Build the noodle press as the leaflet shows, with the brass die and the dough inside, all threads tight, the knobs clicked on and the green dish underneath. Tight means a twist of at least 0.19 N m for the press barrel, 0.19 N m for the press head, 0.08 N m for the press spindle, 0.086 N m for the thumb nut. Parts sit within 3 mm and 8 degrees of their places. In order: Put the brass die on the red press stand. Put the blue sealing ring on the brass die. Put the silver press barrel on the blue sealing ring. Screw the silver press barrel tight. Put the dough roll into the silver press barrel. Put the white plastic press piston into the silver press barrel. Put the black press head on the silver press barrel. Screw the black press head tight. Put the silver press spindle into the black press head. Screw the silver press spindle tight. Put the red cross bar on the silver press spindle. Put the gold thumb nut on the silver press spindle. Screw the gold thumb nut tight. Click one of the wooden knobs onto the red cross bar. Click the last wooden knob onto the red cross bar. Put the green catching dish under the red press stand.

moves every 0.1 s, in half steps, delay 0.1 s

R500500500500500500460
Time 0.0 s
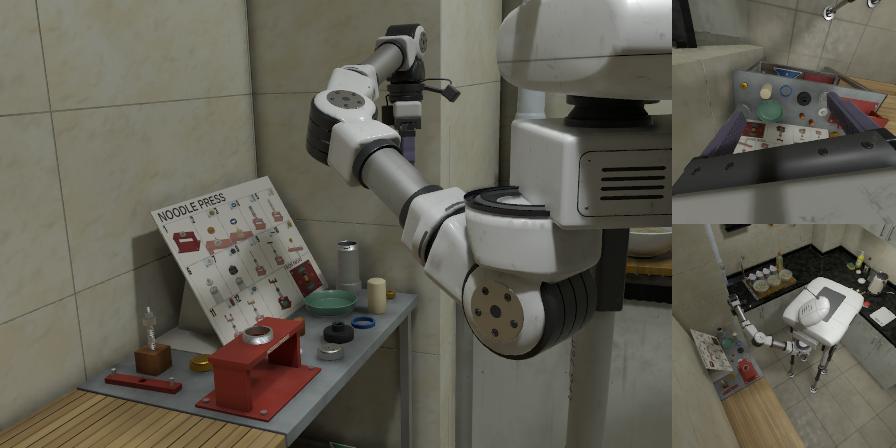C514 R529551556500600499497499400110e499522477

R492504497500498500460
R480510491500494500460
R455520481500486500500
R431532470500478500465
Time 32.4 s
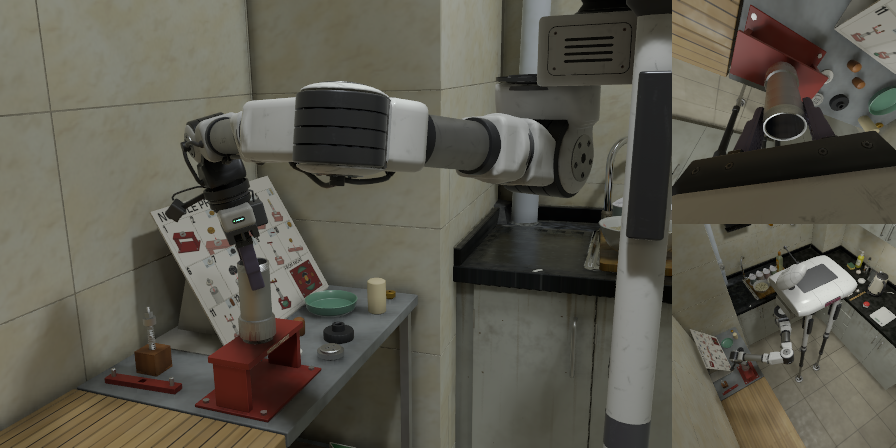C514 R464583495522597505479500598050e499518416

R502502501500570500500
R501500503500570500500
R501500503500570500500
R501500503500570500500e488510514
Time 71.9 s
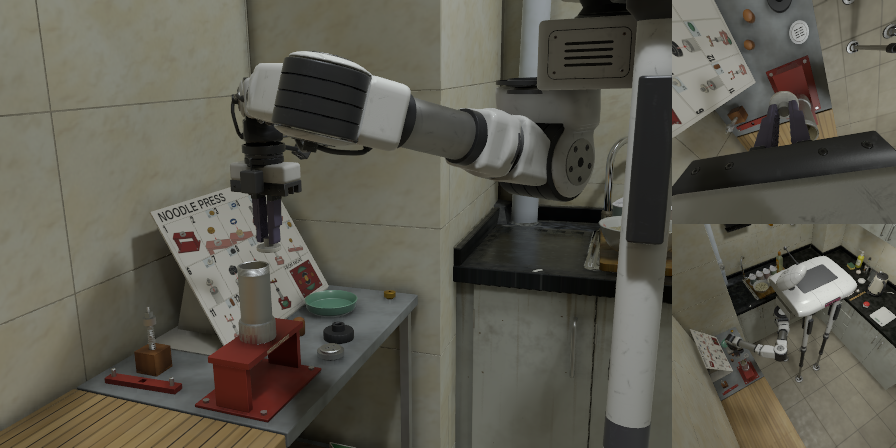C514 R467569510500600501585500448014e494510425

R467462417
R474498436
R485524468
R496530492
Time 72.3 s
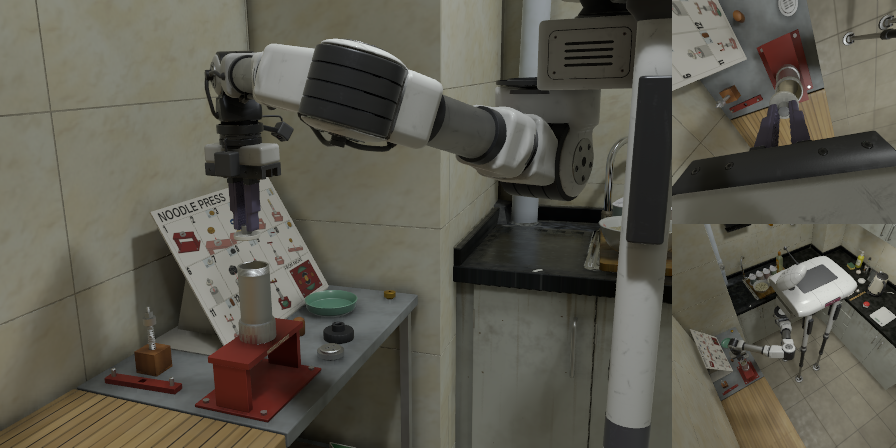C514 R461563495500600501585500448014e502508415

R500520500
hold
R500502500
hold
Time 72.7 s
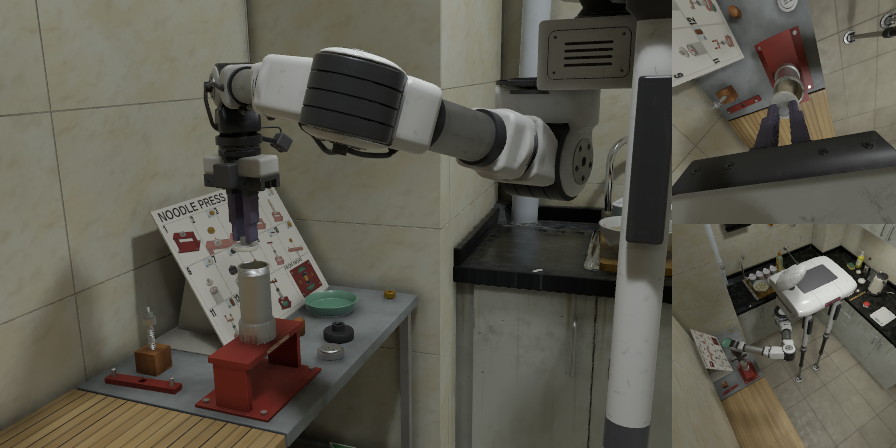C514 R461566495500600500585500448014e502510415

hold
hold
R507512500
R514526500
R513530499
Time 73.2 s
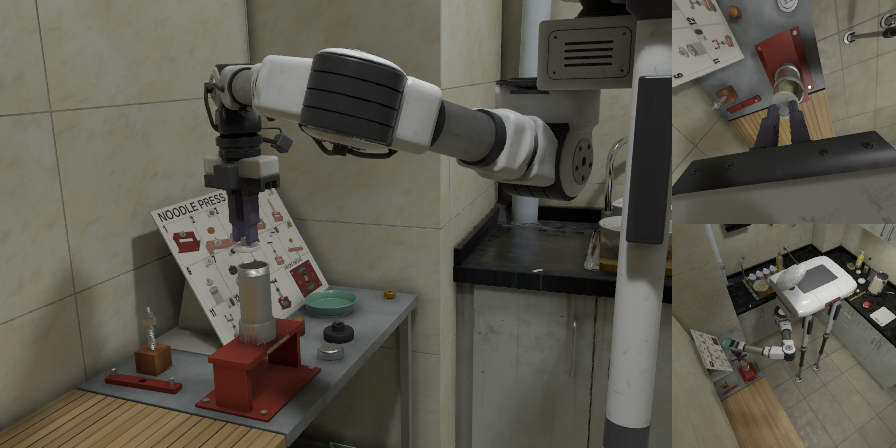C514 R462567495500600500585500448014e502510414

R508526498
R503520499
R500520500
R500518500
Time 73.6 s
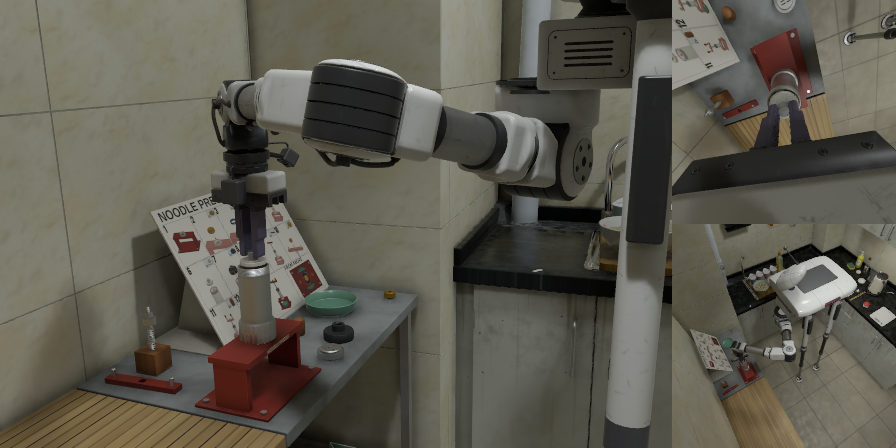C514 R464573495500600500585500448014e502513413

R500516500
R500508500
hold
R500500500
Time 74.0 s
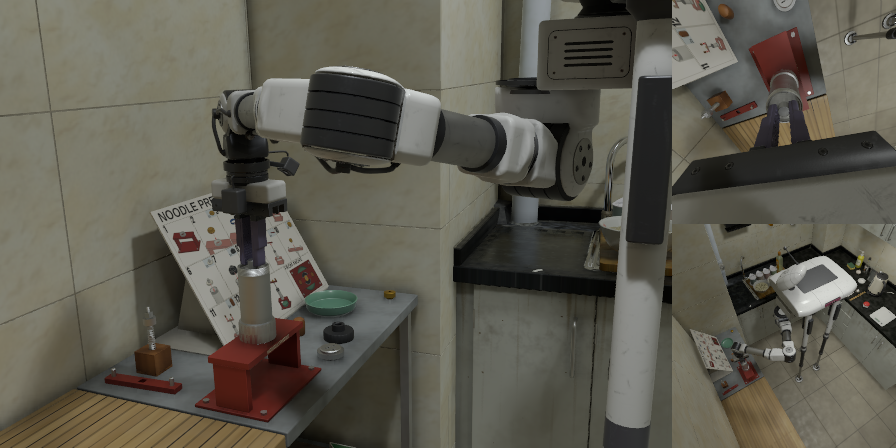C514 R464576495500600500585500448014e502514413

hold
R500500500500500500512
hold
hold
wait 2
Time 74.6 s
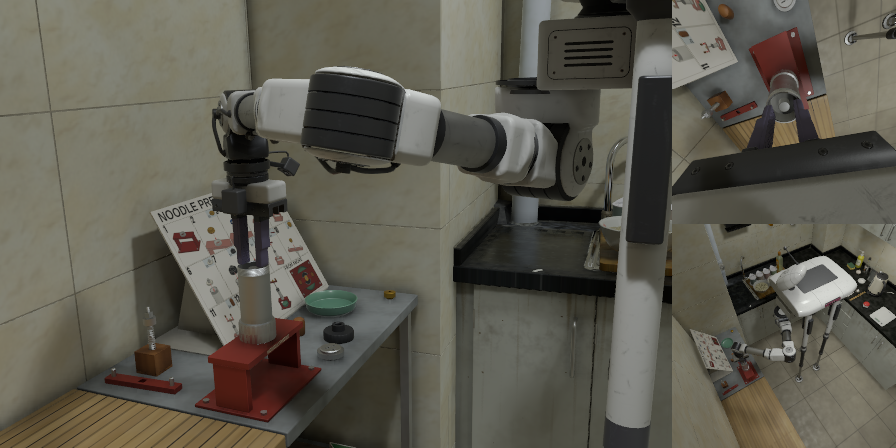C514 R464576495500600500585500448026e502514413

hold
R502486501
R504472505500496500540
R515470525500478500540
R530482548500456500540
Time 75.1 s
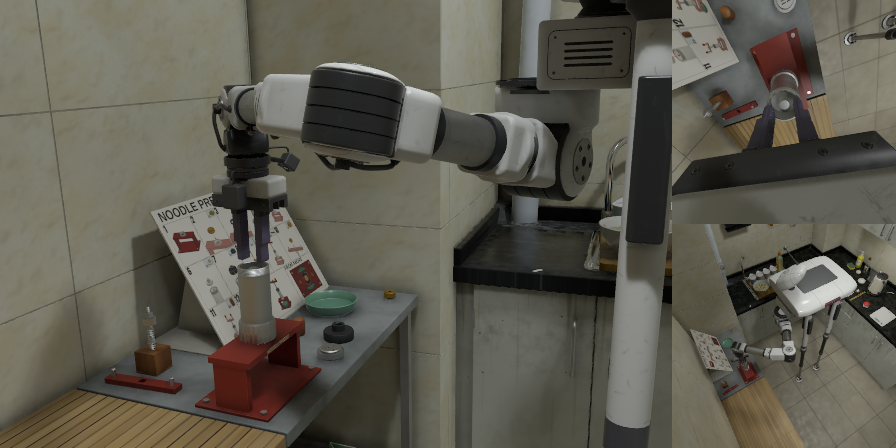C514 R464573495500600500586500448026e502513413

R546510571500436500540
R554536583500424500538
R559552591500418500500
R559552591501416498500
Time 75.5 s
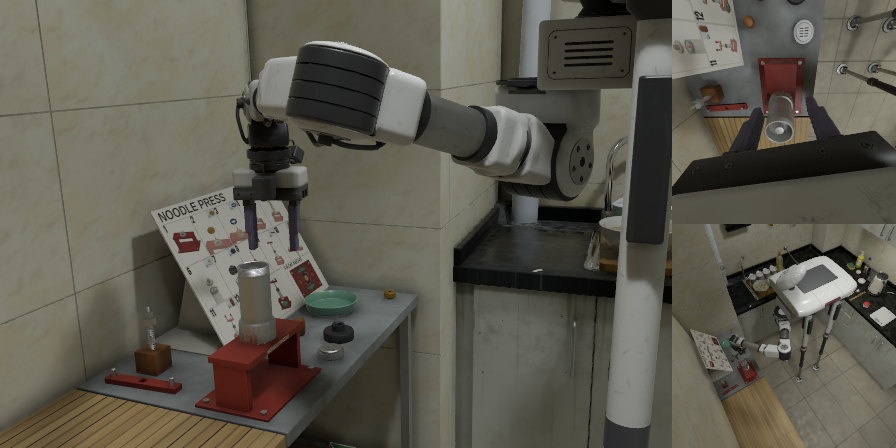C514 R472574508500600500599500487065e497508422

R560552592503414499500
R559552591502414501500
R556558587502418501500
R553566582503424499500
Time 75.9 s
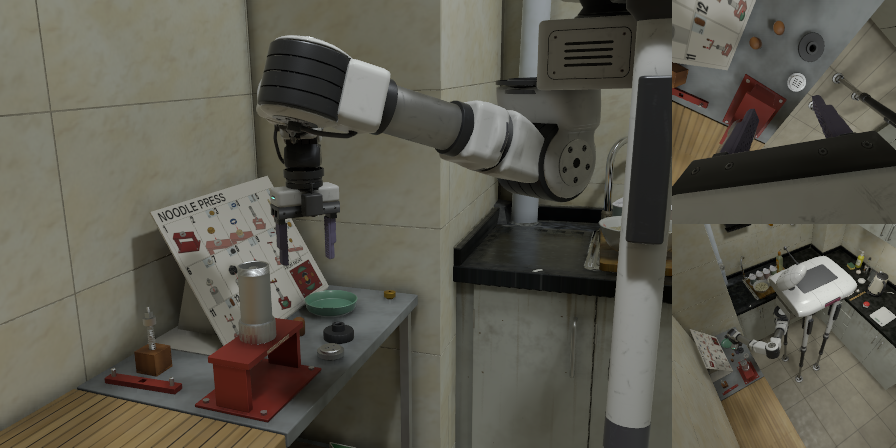C514 R484585527500600499589500546074e488506440

R543582568503438499500
R533594551501452498500
R522602532500468500500
R512600518502482501500
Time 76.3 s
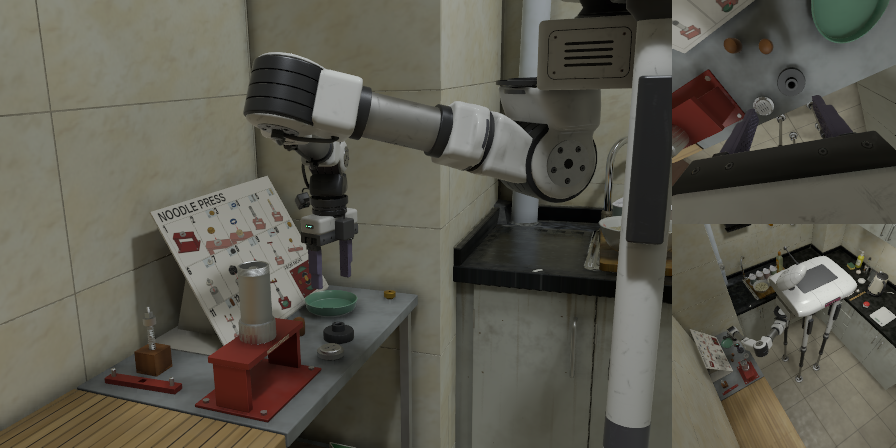C514 R494602542500600500559500581074e482511458

R504576508
R501546503
R500520500
R500508500500500500500
